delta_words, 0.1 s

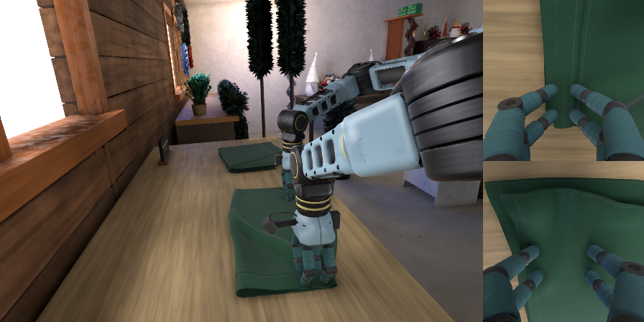R 135 394 865, 0 100 0, 2 0 -100, 58, tips 18 -38 131, 19 37 131, -19 36 131, -19 -36 131. L 110 391 485, 0 100 1, -11 -1 99, 15, tips 19 16 131, 19 -15 131, -19 -15 131, -19 16 131. Base. Camera 412, -2 31 95, 100 6 0

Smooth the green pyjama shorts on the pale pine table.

R down 3 away 1 tipaway 0 close 3t500502500i500497500m500499500r500500500 L left 1 down 1 near 5 cw 1 close 1t500499500i500500500m500499500r500499500 B500500500
